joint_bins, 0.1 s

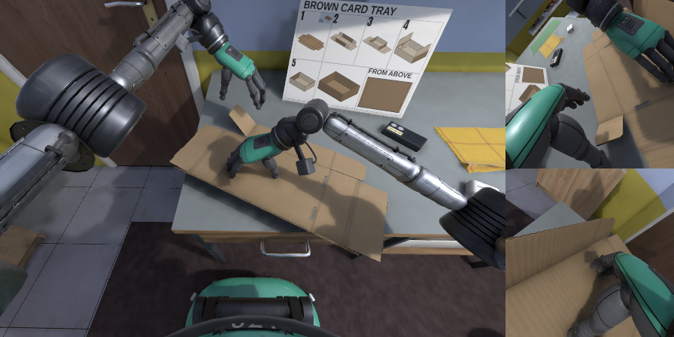R joints 56 37 -57 109 76 -69 -32, 436 -2 795, 1 3 -100, 3 100 3, 96, tips 15 -11 123, 21 106 124, 4 106 125, -13 107 121, -28 104 102. L joints 92 1 -48 24 85 -96 -88, 632 36 889, 0 0 -100, 33 94 0, 96, tips 15 10 124, 21 -104 125, 4 -104 125, -12 -104 122, -28 -103 103. Torso joints 183. Base. Head 0 44. Camera 166 0 1219, 57 0 -82, 0 -100 0

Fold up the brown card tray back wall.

128 128 128 128 128 128 128 255 128 128 128 128 128 128 128 127 128 128 128 128 128 128 128 128 128 128 128 128 128 128 254 128 128 128 128 128 128 128 128 128 128 128 128 128 128 128 128 128 128 128 128 128
